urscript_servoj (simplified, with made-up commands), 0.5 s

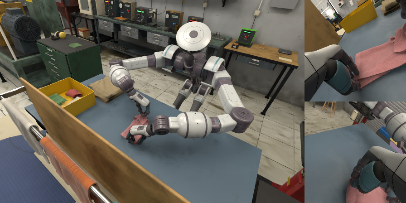R joints 115 45 -71 106 111 -75 -46, 659 -65 76, 0 0 -100, -25 97 0, 1, tips 22 48 152, 29 70 154, 5 70 153. L joints 120 40 -85 90 100 -47 -21, 843 35 25, 6 -13 -99, -42 90 -14, 16, tips 19 -38 153, 30 -75 154, 6 -74 155. Torso joints 266. Base. Camera 1312 462 825, -65 -45 -61, -60 80 5
right: servoj([2.0052, 0.7871, -1.2467, 1.8582, 1.9351, -1.3166, -0.7985])
right: rq_move(252)
right: set_thumb([0.022, 0.048, 0.152])
right: set_index([0.029, 0.070, 0.154])
right: set_middle([0.005, 0.070, 0.153])
left: servoj([2.0901, 0.6982, -1.4850, 1.5715, 1.7367, -0.8214, -0.3645])
left: rq_move(221)
left: set_thumb([0.019, -0.038, 0.153])
left: set_index([0.030, -0.075, 0.154])
left: set_middle([0.006, -0.074, 0.155])
set_torso([0.266])
set_base([0.000, 0.000, 0.0000])

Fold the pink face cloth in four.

right: servoj([2.0431, 0.7477, -1.2217, 1.7952, 1.9604, -1.3662, -0.7963])
right: rq_move(255)
right: set_thumb([0.024, 0.074, 0.142])
right: set_index([0.029, 0.052, 0.147])
right: set_middle([0.006, 0.061, 0.149])
left: servoj([2.0876, 0.6947, -1.4889, 1.5656, 1.7363, -0.8263, -0.3683])
left: rq_move(244)
left: set_thumb([0.021, -0.046, 0.152])
left: set_index([0.030, -0.071, 0.153])
left: set_middle([0.006, -0.072, 0.154])
set_base([0.000, 0.000, -0.0001])
